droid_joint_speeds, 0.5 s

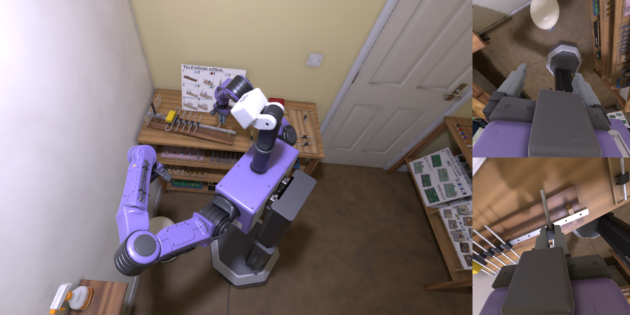R joints 133 -12 -24 103 52 -49 53, 491 -343 137, -1 0 -100, -99 -17 1, 15. L joints 170 53 27 127 -24 -94 73, 380 250 323, 0 0 -100, 0 -100 0, 94. Torso joints 786. Base. Camera -123 451 1233, 29 -47 -83, -80 -59 6

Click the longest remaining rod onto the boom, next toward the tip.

[-0.37, 0.03, 0.11, -0.69, -0.15, -0.21, 0.18, 1.00, 0.00, 0.00, 0.00, 0.00, 0.00, 0.00, 0.00, 0.00, 0.000, 0.000, 0.000, 0.000]
